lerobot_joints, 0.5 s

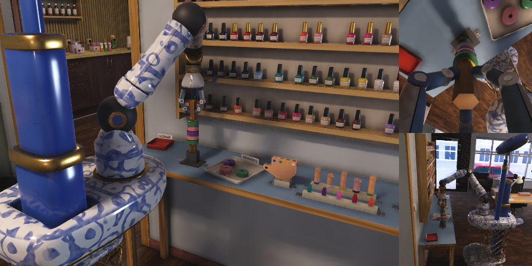R joints 43 38 69 100 -38 70 -168, 506 44 229, -1 0 -100, -91 -42 1, 21, tips 0 -17 145, 16 9 146, -17 10 146. Torso joints 447. Base. Camera -602 -709 563, 80 52 -31, 55 -84 0
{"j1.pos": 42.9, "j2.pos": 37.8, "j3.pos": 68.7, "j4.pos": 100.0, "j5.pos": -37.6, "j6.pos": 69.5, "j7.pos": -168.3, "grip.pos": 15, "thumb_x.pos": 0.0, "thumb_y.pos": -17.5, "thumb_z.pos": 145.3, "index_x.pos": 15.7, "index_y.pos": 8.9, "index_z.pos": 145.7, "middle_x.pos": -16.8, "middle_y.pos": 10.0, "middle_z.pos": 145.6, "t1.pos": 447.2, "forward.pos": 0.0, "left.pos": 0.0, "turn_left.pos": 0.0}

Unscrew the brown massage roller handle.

{"j1.pos": 41.7, "j2.pos": 36.7, "j3.pos": 66.4, "j4.pos": 100.1, "j5.pos": -36.0, "j6.pos": 68.3, "j7.pos": -159.2, "grip.pos": 19, "thumb_x.pos": 0.0, "thumb_y.pos": -21.1, "thumb_z.pos": 144.8, "index_x.pos": 18.0, "index_y.pos": 10.1, "index_z.pos": 145.9, "middle_x.pos": -20.0, "middle_y.pos": 11.7, "middle_z.pos": 145.4, "t1.pos": 447.5, "forward.pos": -0.1, "left.pos": -0.1, "turn_left.pos": 0.0}
